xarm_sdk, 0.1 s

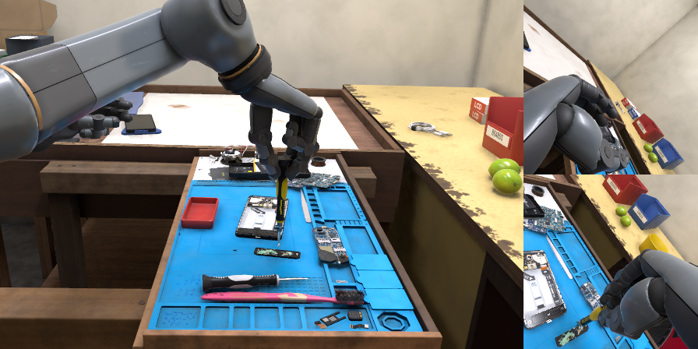R 730 -199 130, 3 -3 -100, 100 7 3, 4, tips 17 35 123, 24 57 125, 6 54 124, -14 43 56. L 549 23 159, 89 -45 -2, -45 -89 -5, 43, tips 17 -17 124, 26 -76 125, 6 -76 125, -13 -40 67. Camera 451 -746 353, 39 85 -36, 91 -40 3
right.set_servo_cartesian([730.4, -198.5, 129.8, 178.6, 1.6, 94.2])
right.set_gripper_position(31)
right.move_thumb(16.7, 35.3, 123.1)
right.move_index(24.4, 56.8, 125.0)
right.move_middle(5.6, 53.8, 124.4)
right.move_ring(-13.6, 43.4, 56.0)
left.set_servo_cartesian([549.1, 22.7, 159.4, -117.3, -87.0, -89.7])
left.set_gripper_position(380)
left.move_thumb(16.7, -16.9, 123.5)
left.move_index(26.2, -76.4, 125.0)
left.move_middle(5.6, -76.2, 124.8)
left.move_ring(-13.1, -40.3, 66.7)

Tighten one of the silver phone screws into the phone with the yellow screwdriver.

right.set_servo_cartesian([730.6, -198.0, 128.2, 178.6, 1.6, 94.2])
right.set_gripper_position(0)
right.move_thumb(17.8, 47.1, 119.3)
right.move_index(24.4, 49.8, 122.7)
right.move_middle(5.6, 47.8, 121.4)
right.move_ring(-13.4, 43.5, 56.0)
left.set_servo_cartesian([549.1, 22.5, 159.4, -117.3, -87.0, -89.7])
left.move_thumb(16.8, -17.0, 123.6)
left.move_index(26.1, -76.5, 124.9)
left.move_middle(5.6, -76.4, 124.8)
left.move_ring(-13.2, -40.4, 66.3)
